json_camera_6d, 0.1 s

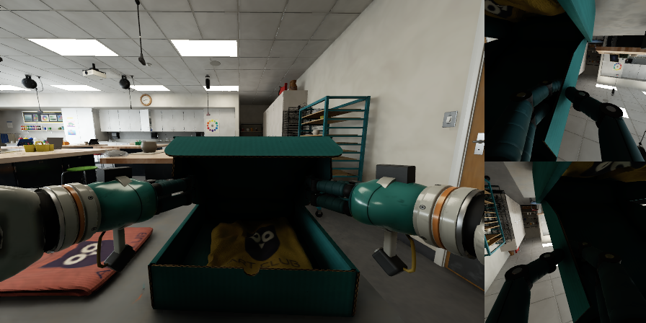R 140 44 301, -33 -5 94, -94 5 -33, 0, tips 0 -9 144, 12 8 146, -12 6 145. L -111 44 306, 37 -5 93, -93 -5 37, 0, tips 0 8 145, 12 -8 147, -12 -7 146. Base. Head -3 8. Camera 240, 0 -99 -14
{"right": {"position": [0.140, 0.044, 0.301], "rotation": [0.031, 0.997, 0.064, -0.944, 0.051, -0.327], "gripper": 0.000, "thumb": [0.000, -0.009, 0.144], "index": [0.012, 0.008, 0.146], "middle": [-0.012, 0.006, 0.145]}, "left": {"position": [-0.111, 0.044, 0.306], "rotation": [-0.029, 0.997, 0.067, -0.928, -0.052, 0.368], "gripper": 0.000, "thumb": [0.000, 0.008, 0.145], "index": [0.012, -0.008, 0.147], "middle": [-0.012, -0.007, 0.146]}, "base": [0.000, 0.000, 0.000], "head": [-0.051, 0.140]}

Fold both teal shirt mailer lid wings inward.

{"right": {"position": [0.143, 0.049, 0.301], "rotation": [0.029, 0.998, 0.057, -0.942, 0.047, -0.333], "gripper": 0.000, "thumb": [0.000, 0.000, 0.140], "index": [0.012, -0.005, 0.140], "middle": [-0.012, 0.001, 0.144]}, "left": {"position": [-0.113, 0.046, 0.306], "rotation": [-0.030, 0.998, 0.058, -0.921, -0.050, 0.385], "gripper": 0.000, "thumb": [0.000, -0.003, 0.140], "index": [0.012, 0.004, 0.141], "middle": [-0.012, 0.000, 0.144]}, "base": [0.000, 0.000, 0.000], "head": [-0.051, 0.141]}
